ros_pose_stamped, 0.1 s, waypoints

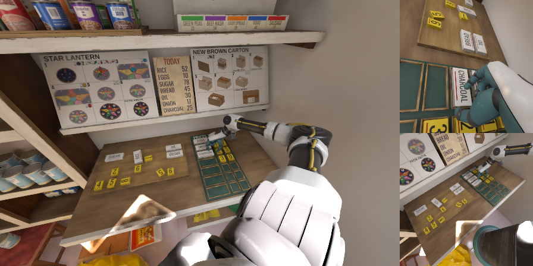R 379 -506 68, -6 11 -99, 85 52 1, 23, tips 15 21 124, 15 74 125, 7 44 74, -10 40 66, -22 39 60. Base. Head -45 40. Camera 51 -67 660, 54 -54 -65, -71 -71 0
pose: {position: {x: 0.3792, y: -0.5064, z: 0.0685}, orientation: {x: -0.489, y: -0.870, z: -0.035, w: 0.052}}
gripper: {position: 0.0233}
thumb: {thumb_x: 0.0146, thumb_y: 0.0206, thumb_z: 0.1243}
index: {index_x: 0.0152, index_y: 0.0737, index_z: 0.1254}
middle: {middle_x: 0.0067, middle_y: 0.0440, middle_z: 0.0740}
ring: {ring_x: -0.0098, ring_y: 0.0400, ring_z: 0.0659}
little: {little_x: -0.0216, little_y: 0.0390, little_z: 0.0596}
base: {forward: 0.0000, left: 0.0000, turn_left: 0.000}
head: {pan: -0.785, tilt: 0.699}

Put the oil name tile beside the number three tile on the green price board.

pose: {position: {x: 0.4120, y: -0.4862, z: 0.0728}, orientation: {x: -0.566, y: -0.822, z: -0.037, w: 0.037}}
gripper: {position: 0.0228}
thumb: {thumb_x: 0.0147, thumb_y: 0.0210, thumb_z: 0.1243}
index: {index_x: 0.0152, index_y: 0.0727, index_z: 0.1253}
middle: {middle_x: 0.0067, middle_y: 0.0437, middle_z: 0.0735}
ring: {ring_x: -0.0099, ring_y: 0.0403, ring_z: 0.0659}
little: {little_x: -0.0211, little_y: 0.0392, little_z: 0.0584}
base: {forward: -0.0008, left: 0.0005, turn_left: 0.000}
head: {pan: -0.776, tilt: 0.701}
